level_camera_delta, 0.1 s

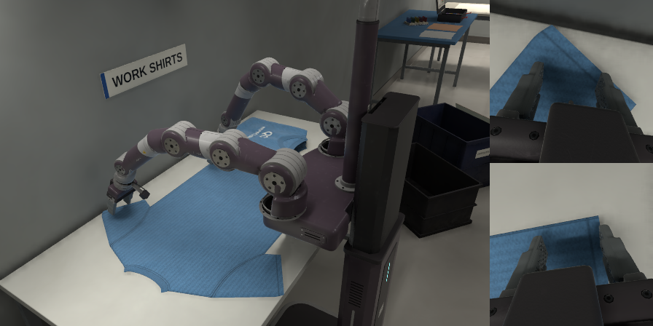R -160 866 1548, -36 90 24, 56 0 83, 64. L -492 869 1216, -35 91 23, 54 -1 84, 64. Base. Camera 904, -2 50 86, 100 4 0

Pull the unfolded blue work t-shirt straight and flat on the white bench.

R498507500 L498507499500500500500 B500500500
